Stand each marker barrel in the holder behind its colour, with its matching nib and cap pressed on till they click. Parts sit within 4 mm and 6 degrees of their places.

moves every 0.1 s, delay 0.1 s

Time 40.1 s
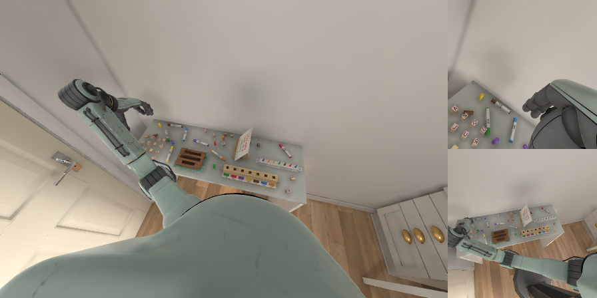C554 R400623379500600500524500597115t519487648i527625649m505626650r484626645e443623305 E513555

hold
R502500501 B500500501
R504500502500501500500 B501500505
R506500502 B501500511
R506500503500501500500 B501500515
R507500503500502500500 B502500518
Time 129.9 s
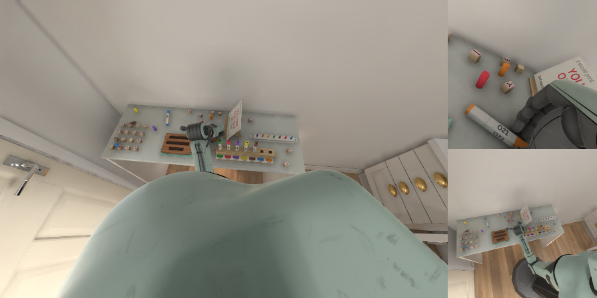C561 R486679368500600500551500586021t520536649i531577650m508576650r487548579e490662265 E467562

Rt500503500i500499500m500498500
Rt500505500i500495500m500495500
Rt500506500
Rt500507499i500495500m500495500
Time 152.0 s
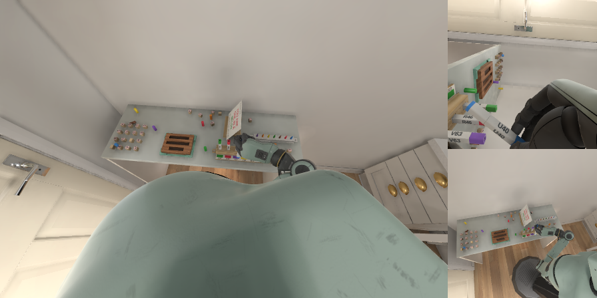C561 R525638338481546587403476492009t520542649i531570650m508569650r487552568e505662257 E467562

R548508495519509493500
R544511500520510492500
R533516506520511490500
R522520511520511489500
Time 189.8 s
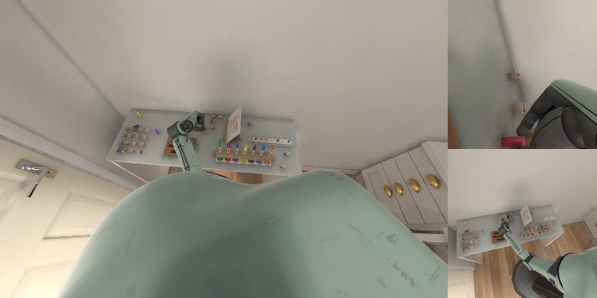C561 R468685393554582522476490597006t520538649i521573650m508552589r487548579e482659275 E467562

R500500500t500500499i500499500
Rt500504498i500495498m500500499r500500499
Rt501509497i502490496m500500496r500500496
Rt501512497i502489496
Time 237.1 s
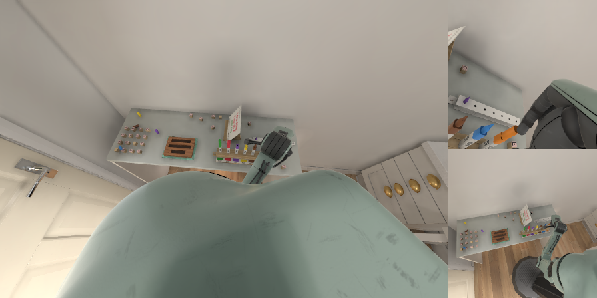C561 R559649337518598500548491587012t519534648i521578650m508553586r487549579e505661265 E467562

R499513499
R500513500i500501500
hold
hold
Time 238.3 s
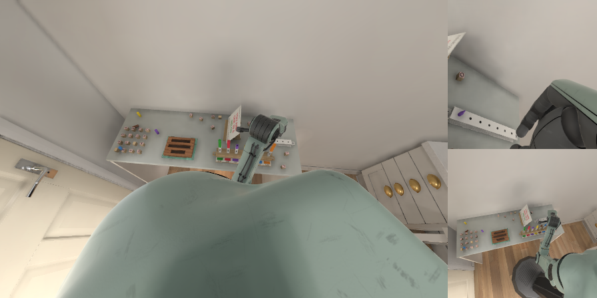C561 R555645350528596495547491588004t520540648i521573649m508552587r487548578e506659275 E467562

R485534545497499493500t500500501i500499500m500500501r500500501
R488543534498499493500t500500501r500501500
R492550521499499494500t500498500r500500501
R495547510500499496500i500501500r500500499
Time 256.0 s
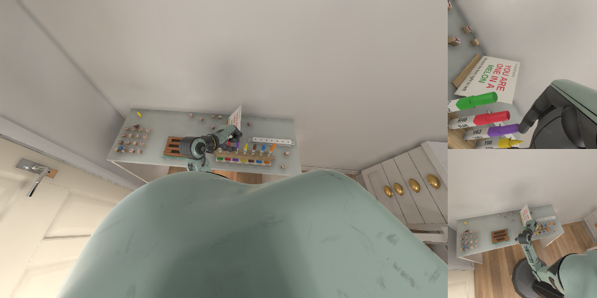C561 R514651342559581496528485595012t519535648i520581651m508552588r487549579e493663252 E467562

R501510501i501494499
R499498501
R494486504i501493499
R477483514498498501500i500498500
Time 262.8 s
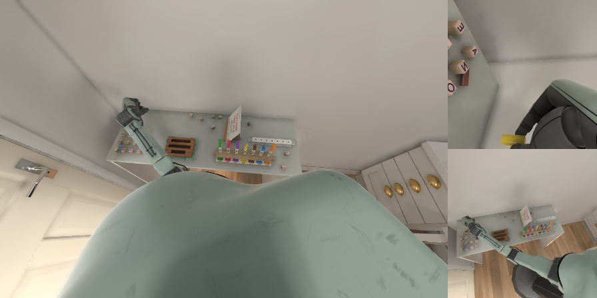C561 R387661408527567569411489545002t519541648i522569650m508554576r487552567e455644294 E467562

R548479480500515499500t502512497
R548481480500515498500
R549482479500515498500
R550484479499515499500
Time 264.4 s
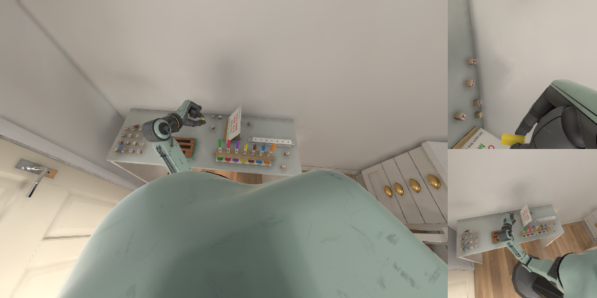C561 R477639368570568524478489597002t520541648i522569650m508554576r487552567e479659272 E467562

R553501480499516499500t501511497i501490497
R552502480499516499500t501512496i502489496
R552504480499517499500i502488496
R551505481499518499500
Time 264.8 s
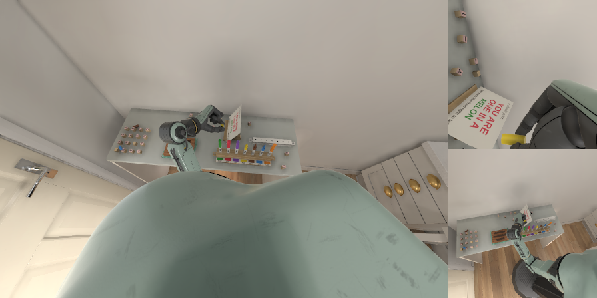C561 R501639358574567506501489599002t520541648i522569650m508554576r487552567e485661268 E467562

R549507482499519499500
R546510484499519499500
R536513488499517499500
R521516494500514499500
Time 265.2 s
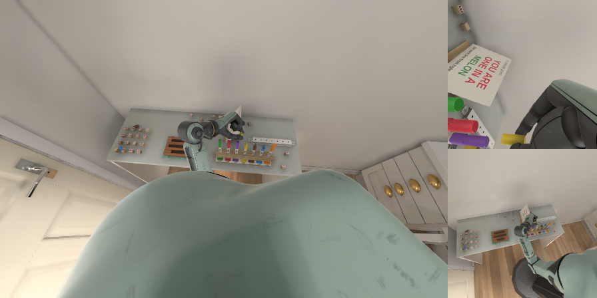C561 R522642348572567485529490595001t520541648i522569650m508554576r487552567e489661266 E467562

R508513499500508499500
R502506500499503499500
hold
hold
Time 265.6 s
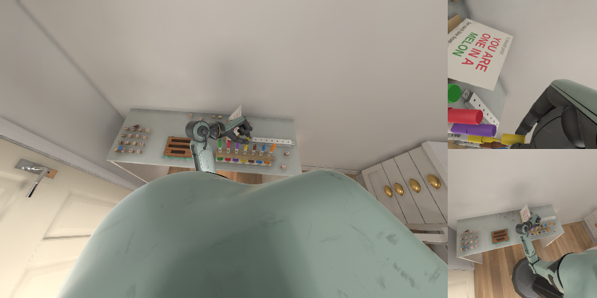C561 R528647346570567475542490590001t520541648i522569650m508554576r487552567e490662265 E467562

R500503500501500499500
R500506499
R500507498
R500508499
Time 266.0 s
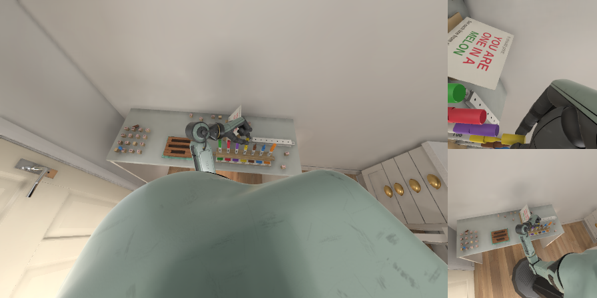C561 R528648346571566475542489590001t520541648i522569650m508554576r487552567e490662264 E467562

R500508500
R500507501
R500507500
R500508500t501509498i501491498
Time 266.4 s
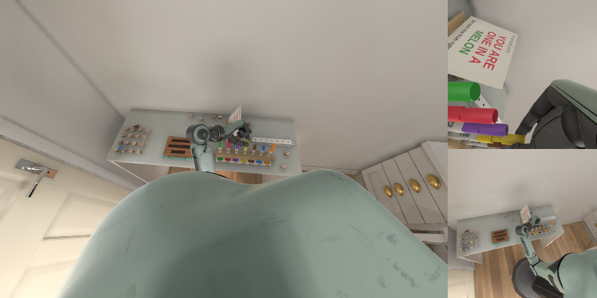C561 R528651346571566475542489590001t520541648i522569650m508554576r487552567e491662262 E467562

R500508500t500503499i500497499
R500506500t500499500i500500499
hold
R500499500i500501500
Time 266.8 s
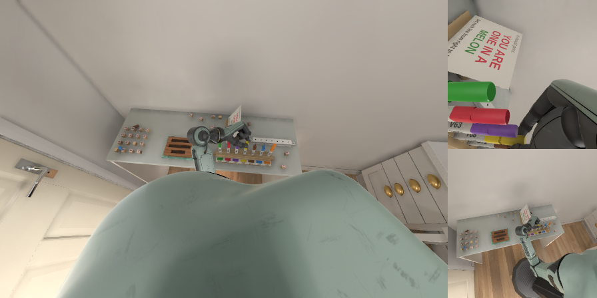C561 R528654346571566475542489590003t519540648i521570650m508554576r487552567e491662260 E467562

R500494500t500500499i500501500
R500490500t500497500i499503500
R498489498t500494500i499507500m500498503r500498504
R496489495m500499504r500497507
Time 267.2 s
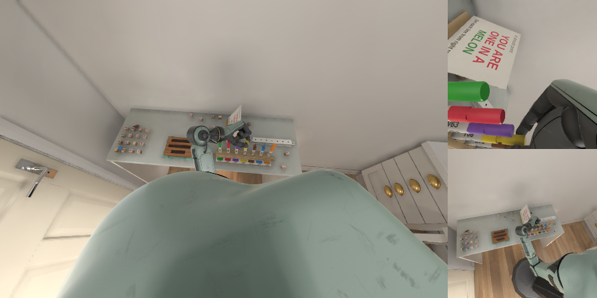C561 R528652346571566475542489590006t519539648i521572650m508554576r487552567e491662261 E467562

R492493491t500498500m500499509r500497508
R490498489i500501500m500500506r500499507
R491502491m500500503r500500505
R495504495m500500503r500500503
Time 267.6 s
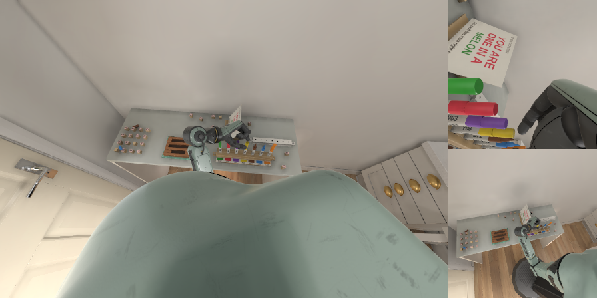C561 R525649342571566476541489590012t519534648i521578650m508552584r487549576e491662260 E467562

R498507498r500500502
R500509499
R500511500m500500503
R501513500i500497500
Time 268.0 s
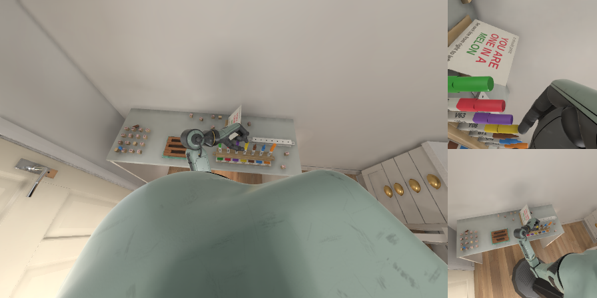C561 R523651341571566476542487590013t519534648i520580650m508552587r487549579e491663258 E467562

R501513500i501495500
Ri501493500
Ri501491499
Ri502490498
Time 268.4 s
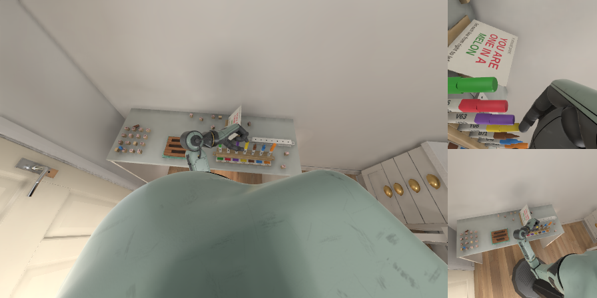C561 R523651342572565478542485590015t519534648i519584651m508552589r487549579e492663257 E467562

R502509501i502489498
R499498501i502488498
R493487501496499503500i502489498
R474483502497496502500i501494499
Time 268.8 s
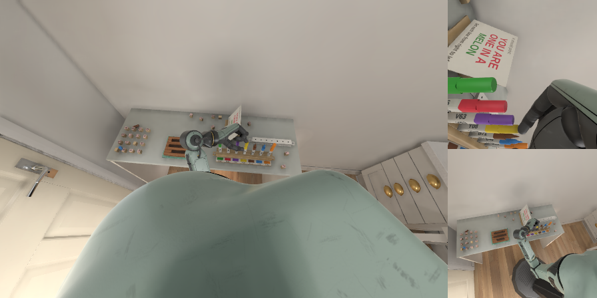C561 R523651341572566477541486590011t519534648i521576650m508552589r487549579e491663258 E467562

R455487503498492501500i499503501
R449493502498485501500i499506501
R451498501497479502500i499506501
R454500501496476502500
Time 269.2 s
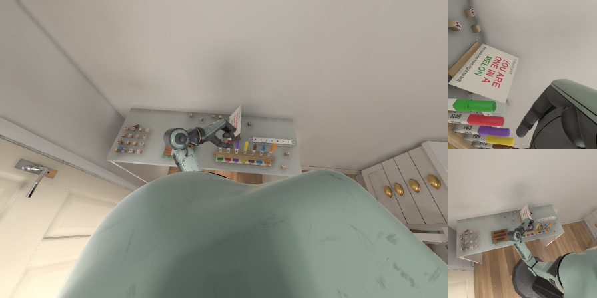C561 R507645342574566485529490595010t519535648i521574650m508552589r487549580e487662262 E467562

R455501501496475502500
R455502501496476502500
R455502501497476502500
R455502501497475503500
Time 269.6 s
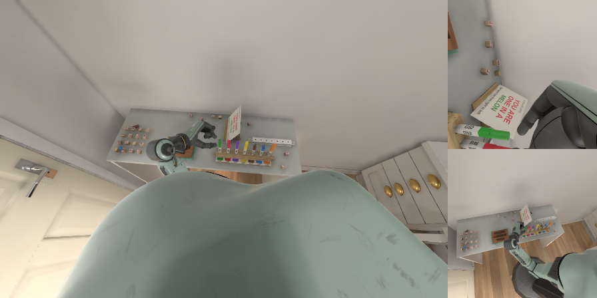C561 R486646344574567508493496600011t519535648i521577650m508552589r487549580e487662258 E467562

R456502501497475503500
R457503502497475502500
R457504502496475502500
R456504502496475502500
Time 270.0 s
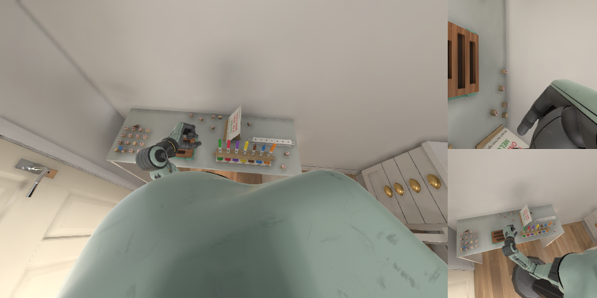C561 R467646346565570531458500591011t519535648i521577650m508552589r487549580e487662256 E467562

R456504502497475502500
R457504502497475503500
R458504502497475503500
R458505503497475503500
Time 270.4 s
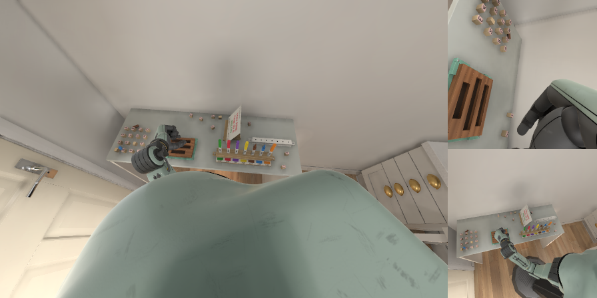C561 R447648347549573548428503569011t519535648i521577650m508552589r487549580e486662257 E467562

R458505503496475503500
R458506503496474502500
R459506504497474502500
R459507504497475503500
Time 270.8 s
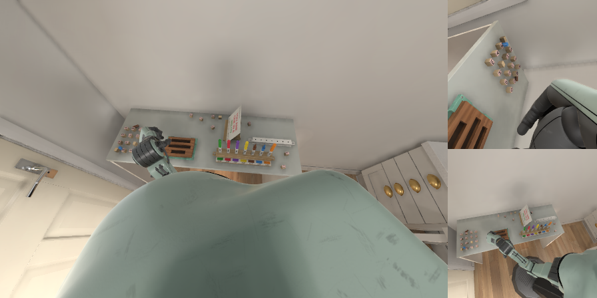C561 R428651349527577558407504537011t519535648i521577650m508552589r487549580e483662261 E467562

R459507504496475503500
R459507504496474502500
R459507505497474503500
R460509506496475503500
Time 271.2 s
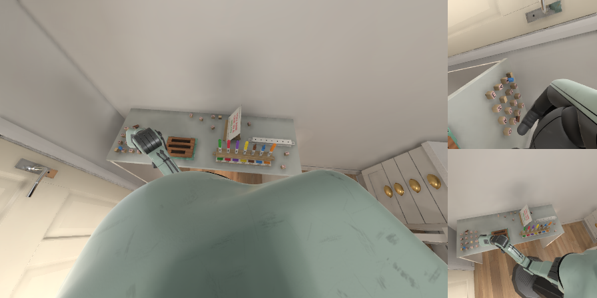C561 R409654350502580560400503500011t519535648i521577650m508552589r487549580e478660269 E467562

R460509506496475502500
R460509506497474502500
R461510506496475503500
R462511506496475503500
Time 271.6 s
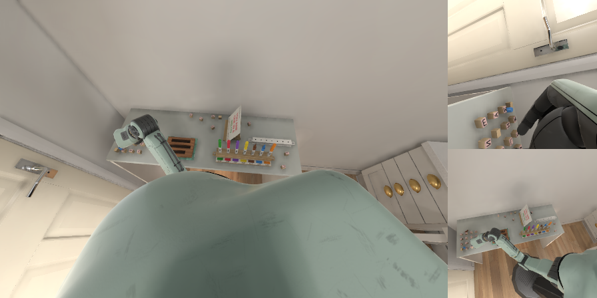C561 R390658352479583552407500463011t519535648i521577650m508552589r487549580e471655280 E467562

R463511505496475502500
R466511505497477502500
R468511505497480502500
R471511505497481502500
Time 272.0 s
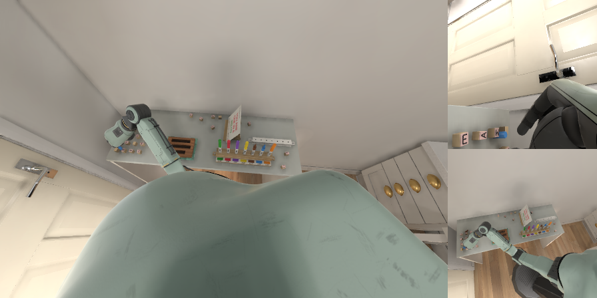C561 R373663354461584537427495432011t519535648i521577650m508552589r487549580e462647293 E467562

R475511504498483502500
R478511504498486501500
R479511504498487501500
R481515503499492501500
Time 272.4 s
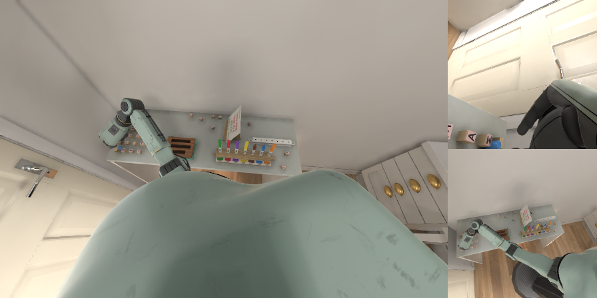C561 R361668355451584522447491416011t519535648i521577650m508552589r487549580e452637304 E467562

R484518501
R492513500
R498504500
hold
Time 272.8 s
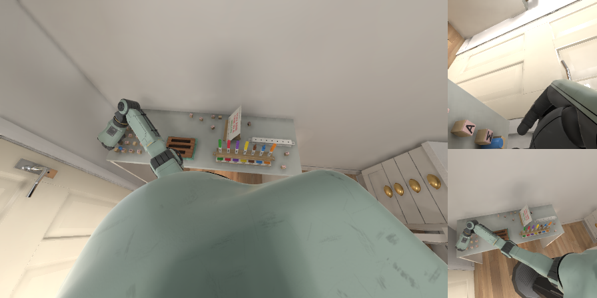C561 R354675356449584517453490412011t519535648i521577650m508552589r487549580e448631308 E467562

hold
R500503500
R500508500
R500512500
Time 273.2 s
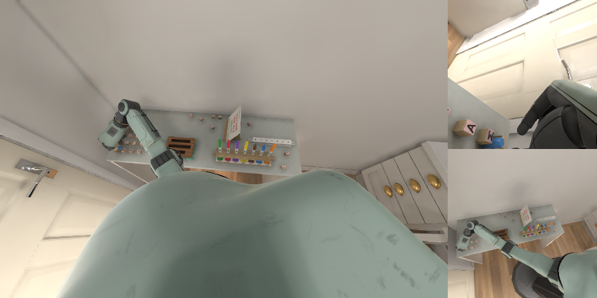C561 R354675356449584518453490412011t519535648i521577650m508552589r487549580e447631308 E467562

R500514500
R500514500
R500512500t500501501i500498500
R500509500t500504501i501494500
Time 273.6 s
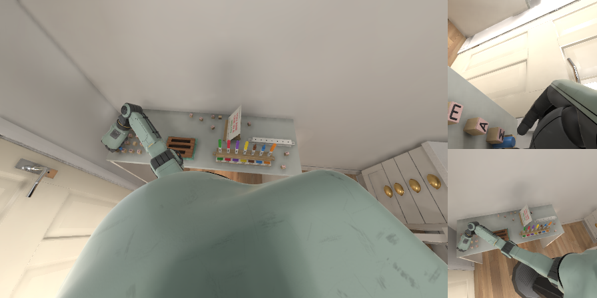C561 R354681356449584518453490413011t519535648i521577650m508552589r487549580e447631308 E467562

R500506500
R500503500t500506500i501494500
Rt500502499i500498499
Rt501506498i501494498m500500499r500500499
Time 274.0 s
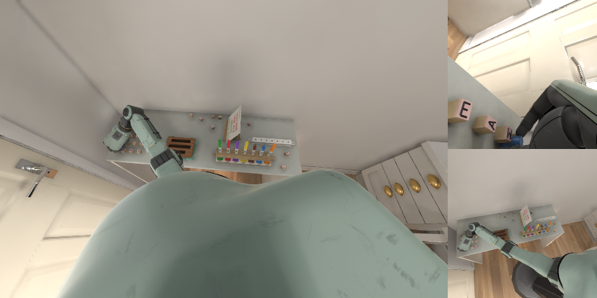C561 R354684356449584518453490413004t519539649i522571650m508552589r487549580e447631308 E467562

Rt501510497i501490497m500500496r500500496
Rt501513496i502488496
Rm500500496r500500496
R500497500m500500496r500500497
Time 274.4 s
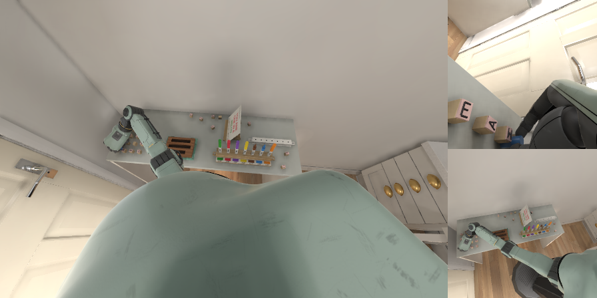C561 R354684356449584518453490413001t519541648i522569650m508552586r487549576e447631308 E467562

R501485500m500500496r500500497
R504471501m500500496r500501497
R518463503
R533462505500501500500m500500496r500501497
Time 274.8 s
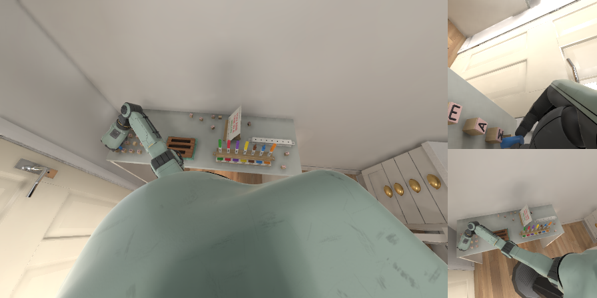C561 R355677356449584518453490413001t519541648i522569650m508553581r487549572e448632307 E467562

R540467505499505500500
R541473504499509499500m500501497r500501497
R542477503500511499500
R546478502500513500500
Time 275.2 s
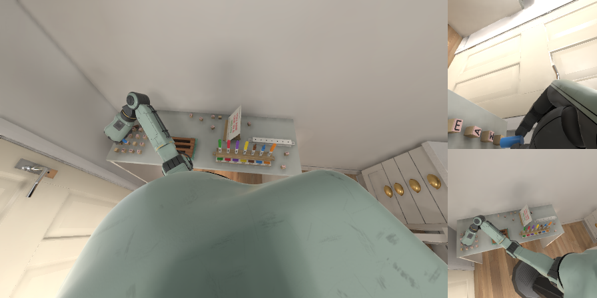C561 R371663358451584522446490416001t519541648i522569650m509553577r487550569e457638305 E467562

R549478502499514500500
R552479502499515500500
R554481501499516500500
R554483500499516500500
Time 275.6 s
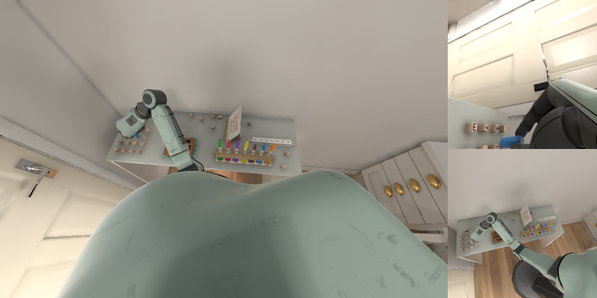C561 R392653359456584532430490430001t519541648i522569650m509554576r487551568e469647299 E467562

R554484499500517499500
R555486499500517499500
R555488499500517500500
R555489498499516500500
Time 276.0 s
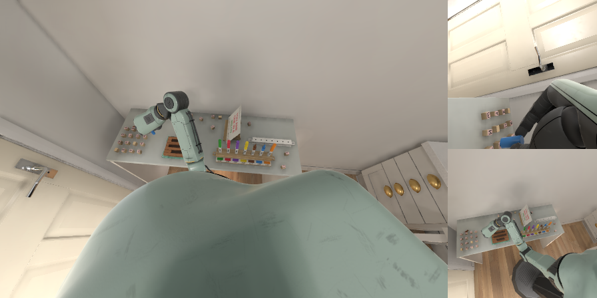C561 R417646359465584542414490449001t519541648i522569650m509554576r487551568e480653292 E467562

R556490498499516499500
R556491498500517499500
R556492497500517499500
R556493496499517499500
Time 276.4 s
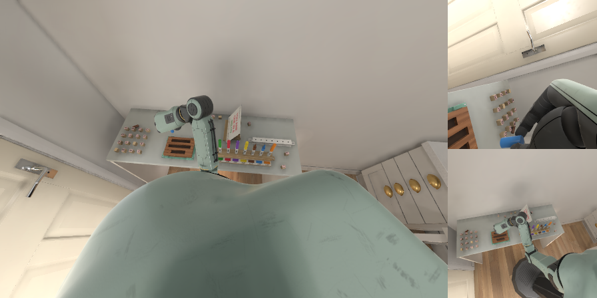C561 R441641358476584549405489472001t519541648i522569650m509554576r487551568e489656285 E467562

R555494496499517499500
R556495496500518499500
R556496496500518499500
R556497495500517499500t503511497r500501499
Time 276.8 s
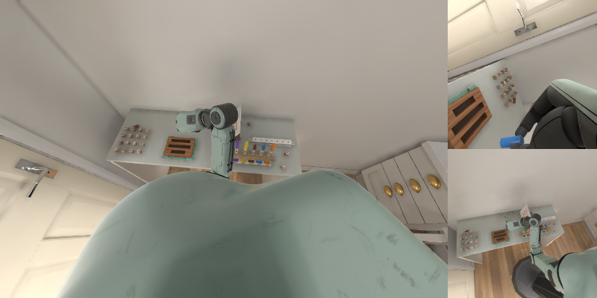C561 R466638356489584553401489497001t519541648i522569650m509554576r487551568e497658279 E467562

R556498495500517499500
R556499494499518499500
R556499494499518499500
R556500494500518499500
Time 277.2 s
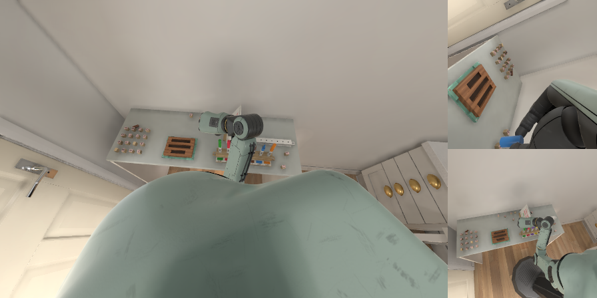C561 R491637354503584554403489522002t520541648i522569650m509554576r487552567e503659274 E467562

R556501493500518499500
R556503492500518499500
R555504491500518499500
R554505491499518499500
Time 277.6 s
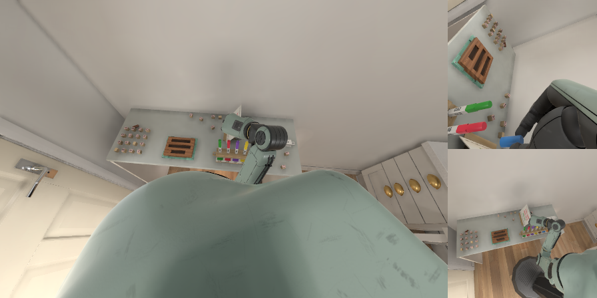C561 R516637350517584551412489547002t520541648i522569650m509554576r487552567e508660270 E467562

R555506491499518499500
R554508490500517499500
R547512490500513499500
R534516493500507499500
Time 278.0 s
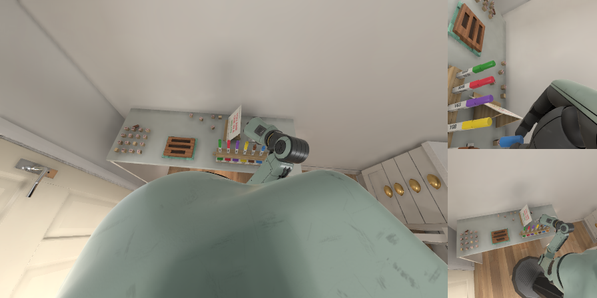C561 R540639345529585545427489568002t520541648i522569650m509554576r487552567e511660266 E467562

R520515496
R508509498
Rt500512497
hold
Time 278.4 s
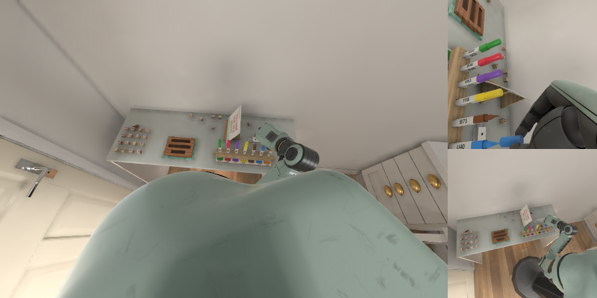C561 R550645343532584543431489572002t520541648i522569650m509554576r487552567e511660263 E467562

hold
R501503501499501500500
R502506502498501501500
R501508501
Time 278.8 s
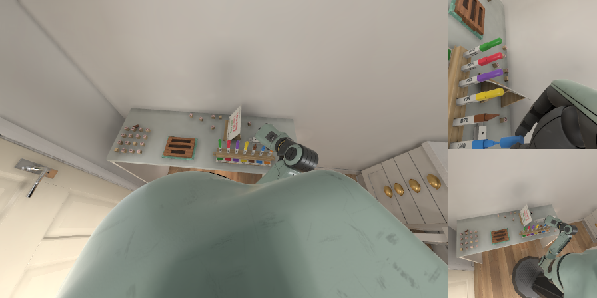C561 R550646343533585542432490572002t519541648i522569650m509554576r487552567e510660263 E467562

R500508500499500500500
R500507499
R500506500
R500508500
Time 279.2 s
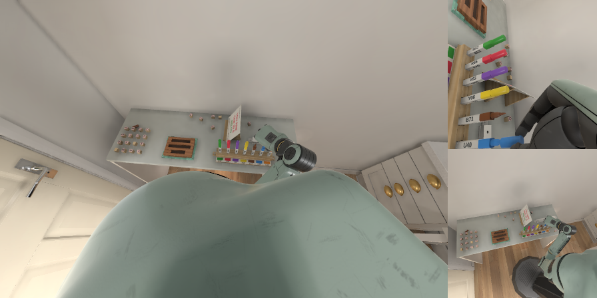C561 R550649343532585541432491573001t519541648i522569650m509554576r487552567e509661262 E467562

R500509500t502509497i501492497
R500508500t500503499i500497499
R500505500t500499500i500501500
R500502500
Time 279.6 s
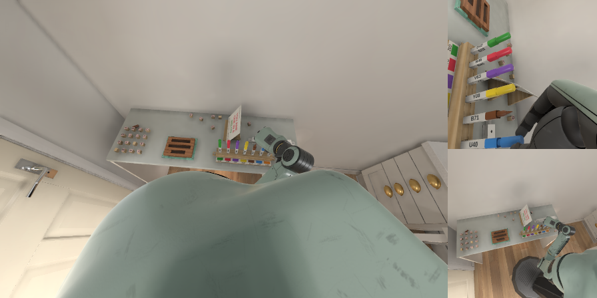C561 R550653343532585541432491573002t519541648i522570650m509554576r487552567e507661260 E467562

R500499500t500499500
R500495500t500499500i500501500
R500492500t500497500i500503500
R501490497t500495500i499506500m500500502r500498504
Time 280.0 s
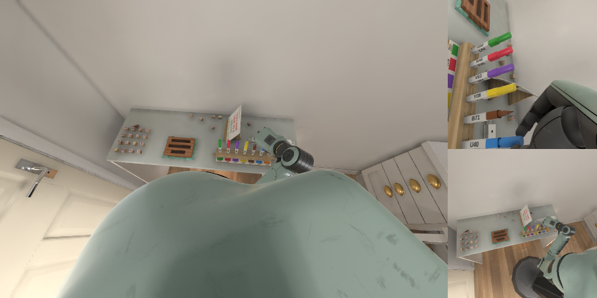C561 R550652343532585541432491573005t519539649i522571650m509554576r487552567e507661261 E467562

R503490494m500500505r500497507
R507494490t500498500m500499505r500497508
R509498487t501500500m499499508r500499507
R507501490m499500505r500500505
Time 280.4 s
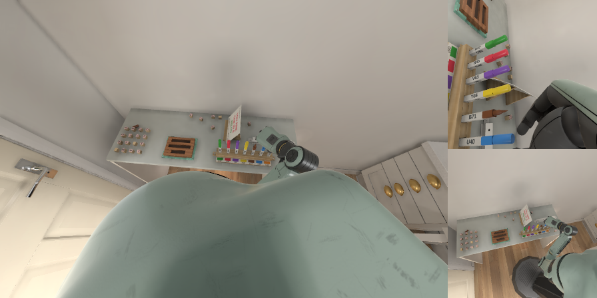C561 R552649341532585541432491573012t519534649i521577650m509553580r487549574e510661262 E467562

R504504494m500501504r500500503
R501507498m500500503r500500502
R500509500m500500503
R500511500
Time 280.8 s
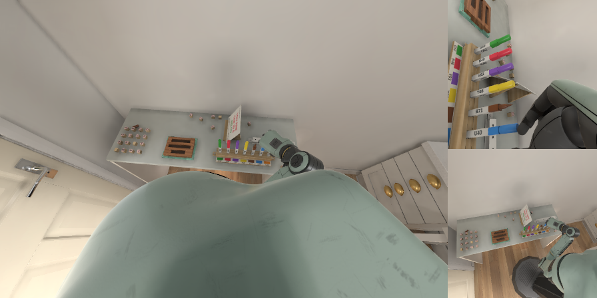C561 R554650338532585541432491573012t520535649i521577650m508553587r487548579e509661260 E467562

R500514500i500501501m500500502
hold
R500513502
hold
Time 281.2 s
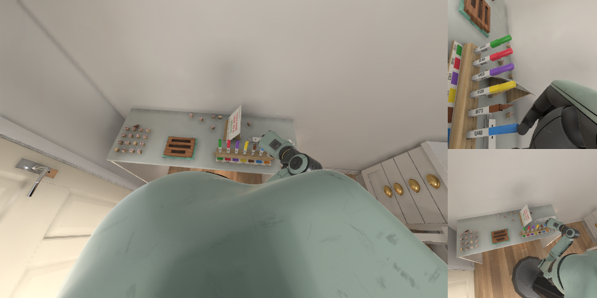C561 R554650338532584543432489572012t520535649i520578650m508552589r487549579e508661260 E467562

hold
R501504502
R501496502
R501489502
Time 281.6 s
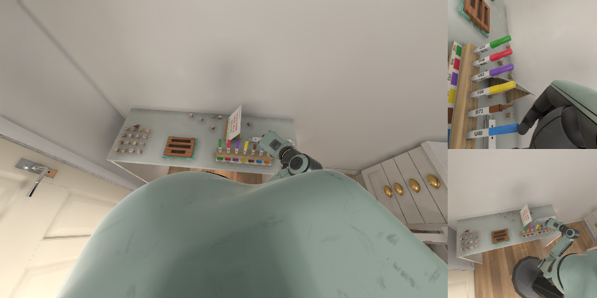C561 R554650338532585543432489572012t520535649i520579650m508552589r487549579e509661260 E467562

R500485500
R499489499
hold
hold
